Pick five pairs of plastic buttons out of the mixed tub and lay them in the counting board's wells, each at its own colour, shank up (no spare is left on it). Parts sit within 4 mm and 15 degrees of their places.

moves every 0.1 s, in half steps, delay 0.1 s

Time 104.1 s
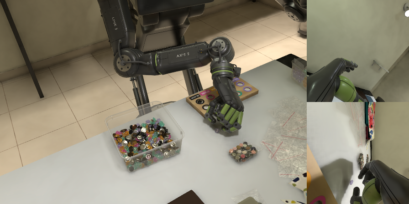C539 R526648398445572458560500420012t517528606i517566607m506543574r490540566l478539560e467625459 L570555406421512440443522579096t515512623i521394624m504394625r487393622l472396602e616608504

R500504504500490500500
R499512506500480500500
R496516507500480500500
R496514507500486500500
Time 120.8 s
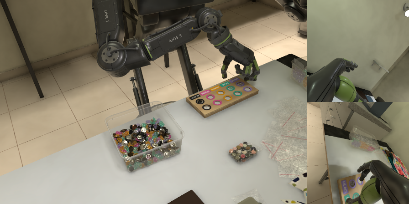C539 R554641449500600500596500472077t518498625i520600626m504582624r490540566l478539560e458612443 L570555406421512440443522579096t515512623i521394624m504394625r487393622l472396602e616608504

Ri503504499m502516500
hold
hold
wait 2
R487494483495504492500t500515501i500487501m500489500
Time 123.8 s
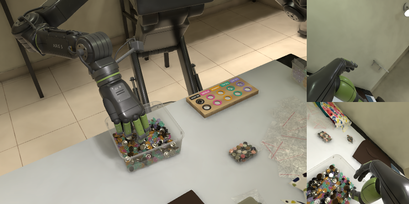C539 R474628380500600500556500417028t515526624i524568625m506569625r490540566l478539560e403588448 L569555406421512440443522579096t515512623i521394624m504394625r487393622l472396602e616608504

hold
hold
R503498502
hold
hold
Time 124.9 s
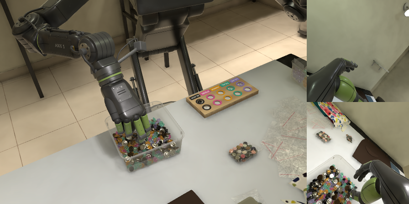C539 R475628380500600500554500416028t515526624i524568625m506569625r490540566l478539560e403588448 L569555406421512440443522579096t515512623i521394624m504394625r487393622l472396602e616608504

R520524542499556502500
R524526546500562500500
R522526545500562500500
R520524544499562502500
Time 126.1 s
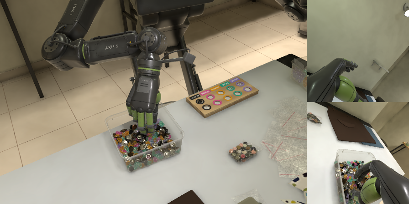C539 R483640399500600500467500406028t515526624i524568625m506569625r490540566l478539560e419604446 L569555406421512440443522579096t515512623i521394624m504394625r487393622l472396602e616608504

R503522499
R502524501t500505500i500496500m500495500
R499520502t500504500i500496500m500495500
R499516502t500503500i500496500m500495500
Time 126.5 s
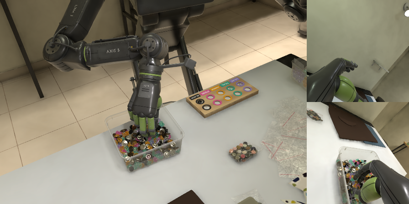C539 R483644398500600500467500405017t515531624i524564625m506563625r490540566l478539560e420605446 L569555406421512440443522579096t515512623i521394624m504394625r487393622l472396602e616608504

R499512502t500498500i500495500m500495500
R498510503t501501500i499500500m500499500
R498512503t501506498i499498499m500498498r500500499l501500499
Rt501508498m500497498r500500497l501500497
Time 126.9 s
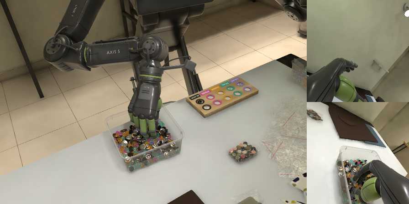C539 R484645398500600499467500405015t514530624i524561625m506560626r490540566l478539560e420606447 L570555406421512440443522579096t515512623i521394624m504394625r487393622l472396602e616608504

hold
Rr500500497l501500497
Rr500500497l501500498
R496502502r500500497l500500498
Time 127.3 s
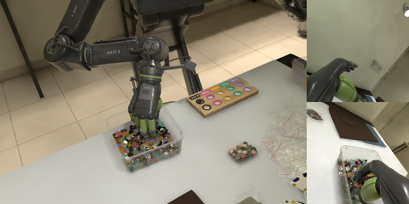C539 R484645398500600500467500405015t514530624i523562625m507560625r490540563l479539556e420606447 L570555406421512440443522579096t515512623i521394624m504394625r487393622l472396602e616608504

R496494502r500500497l500500498
R499480502t501505499r500501498l500501498
R499466502i500498500
R499460502t500500501i501500500l500501499
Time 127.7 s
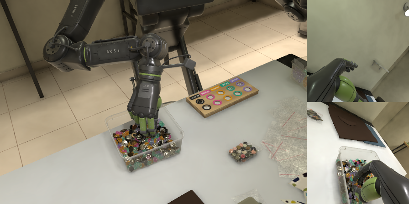C539 R483644398500600500467500405007t515536623i523560625m506558624r490540559l479540554e420605447 L569555405421512440443522579096t515512623i521394624m504394625r487393622l472396602e616608504

R499462502r499501500l500501500
R501476503l500500501
Rt500502499i499499500m500499500r500501501
Rr500500501
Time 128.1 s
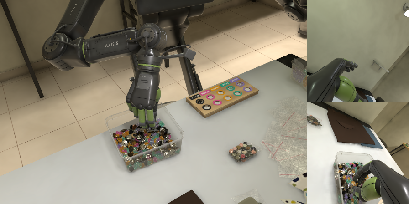C539 R483637399500600500467500405008t515535624i524559625m506557624r490541559l478541554e420604445 L569555406421512440443522579096t515512623i521394624m504394625r487393622l472396602e616608504

hold
Rt499501500m500498500
R502496501498500499500
R511482502494498499500l500500501
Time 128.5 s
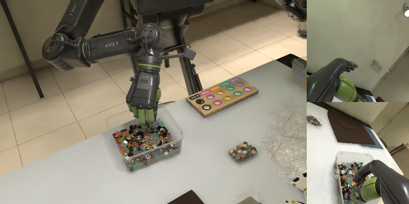C539 R483637398500600500467500405007t515536624i523558625m507557625r490541560l478540554e420604445 L569555406421512440443522579096t515512623i521394624m504394625r487393622l472396602e616608504

R525468501487498495500e512492488
R556458500477496491500
R584460499472492488500t500502499
R604486501478490490500l501500500
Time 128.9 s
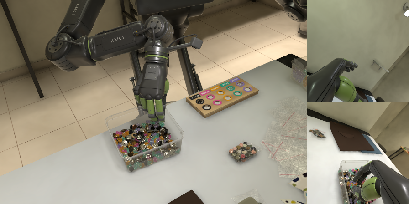C539 R493630398505599488470490405007t515536624i523558625m507557625r490541560l478540555e423603443 L569555406421512440443522579096t515512623i521394624m504394625r487393622l472396602e616608504

R610516502490492494500
R610542507504492500500e595516489
R606554509517492507500e600508492
R588554508522492513500e598502495
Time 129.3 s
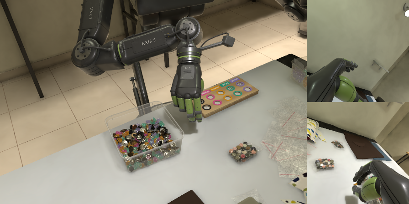C539 R517636398508599485476488404006t515536623i523558625m507557625r490541560l479540555e442607440 L570555406421512440443522579096t515512623i521394624m504394625r487393622l472396602e616608504

R569548508524494514500e586500500
R538540506516498509500e552502503
R512530503i500499500m500498499
R499518502
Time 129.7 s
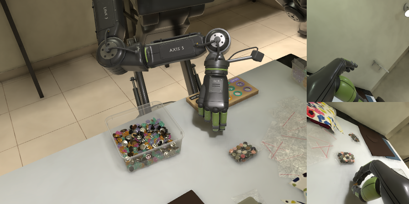C539 R529646400500600500479500402006t515536623i523558625m507557625r490541560l479540555e459607440 L570555406421512440443522579096t515512623i521394624m504394625r487393622l472396602e616608504

R497510501
R497504501
hold
hold
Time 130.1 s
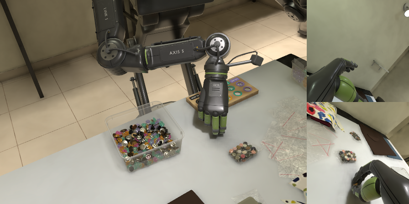C539 R529649400500600499479499402006t515536623i523557625m507557625r490541560l479540555e459608440 L570555406421512440443522579096t515512623i521394624m504394625r487393622l472396602e616608504

hold
hold
hold
R497498501
R496498500
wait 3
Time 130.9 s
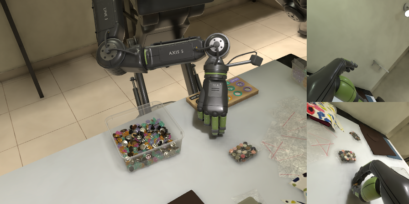C539 R529649400500600499479499402006t515536623i523557625m507557625r490541560l479540555e459609440 L570555406421512440443522579096t515512623i521394624m504394625r487393622l472396602e616608504

Rt500501500m500499499
Rt501500500m500499500
Rt500498500i500502500m500502500
Rt500496500i500505500m500505500
Rt499496500
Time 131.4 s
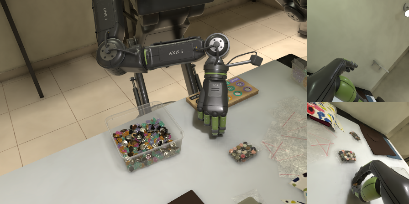C539 R529649400500600499479499402007t516535623i523558625m507557625r490541560l479540555e459609440 L570555406421512440443522579096t515512623i521394624m504394625r487393622l472396602e616608504

Ri500504500m500506500r500500502l500500502
Rt500497501i501503501
Rr500500503
Rl500500502
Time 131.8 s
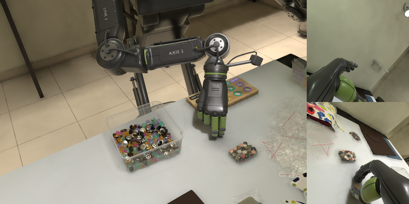C539 R529649400500600499479499402018t515531624i523563625m507564625r490541562l478540556e459609440 L570555406421512440443522579096t515512623i521394624m504394625r487393622l472396602e616608504

Rt500499500r500500502
Rr500500502
Rl500499501
hold
Rr500499501
Rl501500501
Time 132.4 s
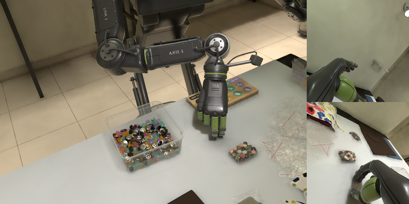C539 R529649400500600499479499402021t515529624i524564625m507565625r490540566l478539559e459609440 L570555406421512440443522579096t515512623i521394624m504394625r487393622l472396602e616608504

hold
R499496502
hold
R499492502
R497486501
R498478503
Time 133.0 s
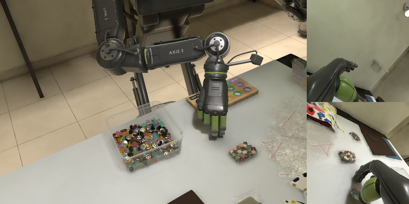C539 R529648400500600499479499402021t515529624i524564625m507565625r490540566l479539560e459608440 L570555406421512440443522579096t515512623i521394624m504394625r487393622l472396602e616608504

R499472509
R499468513
R499466513
R499474509502500501500
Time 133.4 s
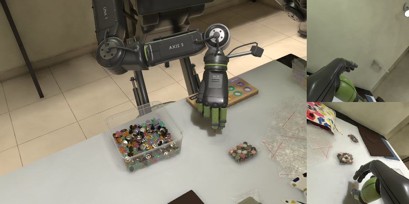C539 R529642402500600499479499402021t515529624i524564625m507565625r490540566l479539560e460607439 L570555406421512440443522579096t515512623i521394624m504394625r487393622l472396602e616608504

R500488504
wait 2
Ri500501500
Rt500496501i500506501m499497498
Rt500483503i498520503m498485486
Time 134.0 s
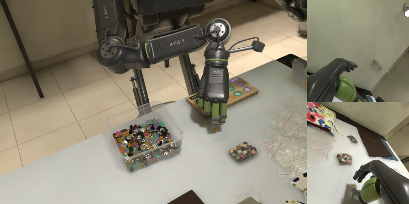C539 R529640402500600500479500402021t515529624i524564625m507565625r490540566l479539560e460606439 L570555406421512440443522579096t515512623i521394624m504394625r487393622l472396602e616608504

Rt500470501i494531501m499478467
Rt500466498i495531497m501483461
Rt500476496i494520495m501494470
Ri496509497
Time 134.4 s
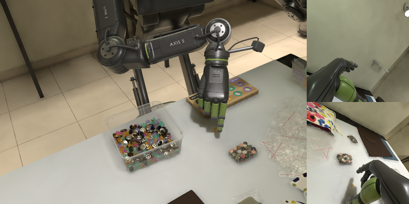C539 R529640402500600500479500402054t515500626i519596627m505543592r490540566l479539560e460606439 L570555406421512440443522579096t515512623i521394624m504394625r487393622l472396602e616608504

Rm500500495
Rm500501496
R499498502500498500500t500510501i499495501
R497498501497494501500t500516500i499489501
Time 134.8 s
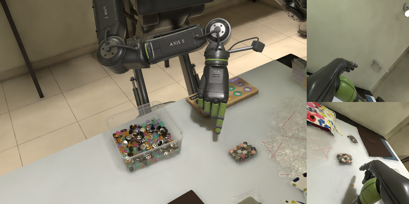C539 R529640402500600500479500402070t515488623i515606624m506543576r490540566l479539560e460606439 L570555406421512440443522579096t515512623i521394624m504394625r487393622l472396602e616608504

R497498501495488504500t500515497i500486501
R496498500492478509500t500511492i500487494
R496496500490470513500t501512484i500487487
R496498500489466514500t501510486i501489483e477482489
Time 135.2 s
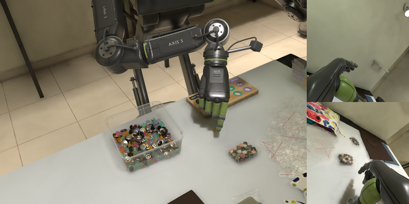C539 R529640402496600496489496401044t515507620i515589624m506543575r490540566l479539560e459606438 L570555406421512440443522579096t515512623i521394624m504394625r487393622l472396602e616608504

R496498500489462514500t501511491i502490489
R494498499489462514500t501510497i502490496
R496498500486462515500t501510499
R497498498486460515500i501495500
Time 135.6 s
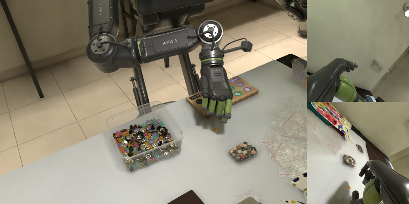C539 R528639401488598486517488402022t517521607i517574608m506543575r490540566l479539560e453602436 L570555406421512440443522579096t515512623i521394624m504394625r487393622l472396602e616608504

R496498500489460514500t500499500i500499499
R496498500489462514500t500499499i501494498m500500498r500500499l500500499
R494500499486462515500t500499500i500497500m500500499r500500501l500499500e473480491
R496502500486462515500t500501500i500498500r500500501
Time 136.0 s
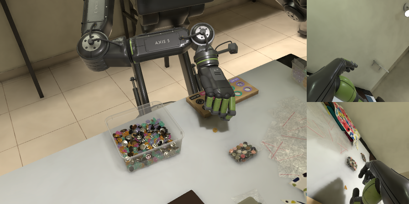C539 R528639400482594472547483413016t517525606i517568607m506543574r490540566l479539559e447599435 L570555406421512440443522579096t515512623i521394624m504394625r487393622l472396602e616608504

R496506500489462514500t501509497i501492497m500500499r500500498l500500499
R496508500489462514500t500502500i500500501m500500501r500500499l500501500
R496512500488462516500t500503499i500497499m500501500r500500499l500501499
R496512500486460515500t500497502i499504502m500500501r500500501l500500501
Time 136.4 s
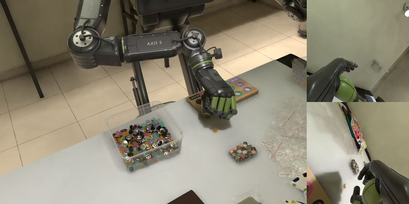C539 R527640399482589458571482432007t518530605i518562606m506543573r490540565l478539559e441596433 L570555406421512440443522579096t515512623i521394624m504394625r487393622l472396602e616608504

R496514500487460513500t500498501m500500501e474480496
R496514500489462514500
R496514500489462514500i500501500
R496514500489462514500
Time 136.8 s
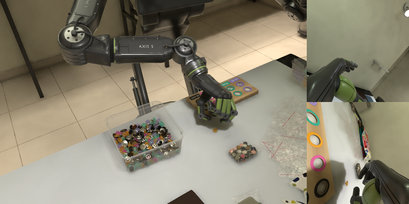C539 R527643398486582444590486458011t517528606i517566608m506543574r490540566l478539560e436592433 L570555406421512440443522579096t515512623i521394624m504394625r487393622l472396602e616608504

R494512499487462513500
R496512500487464513500
R496512500490468513500
R497508501494474510500
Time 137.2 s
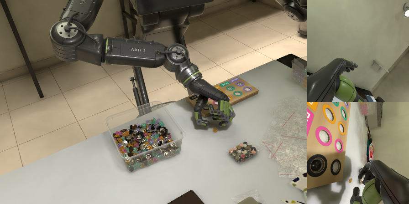C539 R527646398495575434599495486012t517528606i517566608m506543574r490540566l478539560e432588432 L570555406421512440443522579096t515512623i521394624m504394625r487393622l472396602e616608504

R497504501496484507500
hold
R499498502500498500500
R499498502
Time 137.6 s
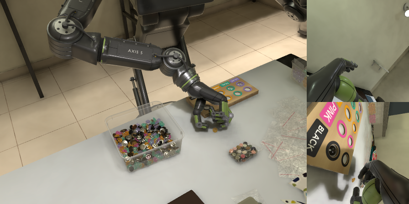C539 R527648398500572431600500500012t517528606i517566608m506543574r490540566l478539560e431586432 L570555406421512440443522579096t515512623i521394624m504394625r487393622l472396602e616608504

hold
R499500502
R504506505500504500500
R508512507498508499500
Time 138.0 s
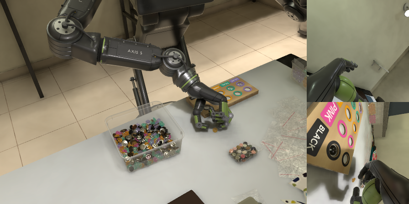C539 R527648398500572431600500500012t517528606i517566608m506543574r490540566l478539560e431586432 L570555406421512440443522579096t515512623i521394624m504394625r487393622l472396602e616608504

R506512506e514510499
R502512504e510504499
Re504502500
hold
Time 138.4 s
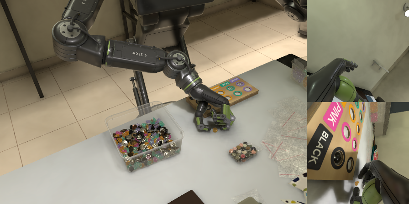C539 R528651398498572430600500497012t517528606i517566608m506543574r490540566l478539560e433588432 L570555406421512440443522579096t515512623i521394624m504394625r487393622l472396602e616608504

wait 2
Rt500505500i500495500
hold
Ri501495500
Rt500502500i501495500
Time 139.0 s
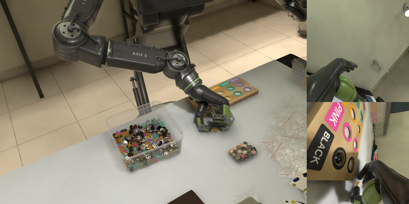C539 R528651398498572430600500497008t517530606i518564608m506543574r490540566l478539560e433588432 L570555406421512440443522579096t515512623i521394624m504394625r487393622l472396602e616608504

Ri501495500
Rt500502500i500495500
Rt500503500i500495500
Rt500500499i500499499
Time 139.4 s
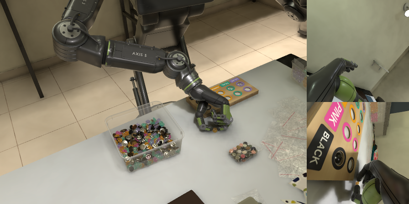C539 R528651398498572430600500497002t517533607i519558608m506543574r490540566l478539560e433588432 L570555406421512440443522579096t515512623i521394624m504394625r487393622l472396602e616608504

Rt501502498i501497498m500500498r500500498l501500498
Rm500500497r500500497
Rm500500497r500500497l501500497
Rt500502499m500500497r500500497
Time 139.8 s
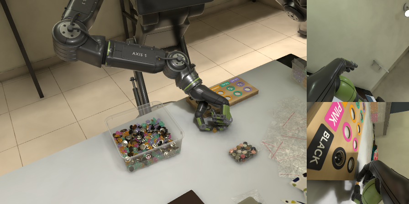C539 R528651398498572430600500497001t518534606i519557608m506543572r490540564l479539558e433588432 L570555406421512440443522579096t515512623i521394624m504394625r487393622l472396602e616608504

R499500502m500500497r500501498l500500498
Rl500501498
Rr500501499
hold
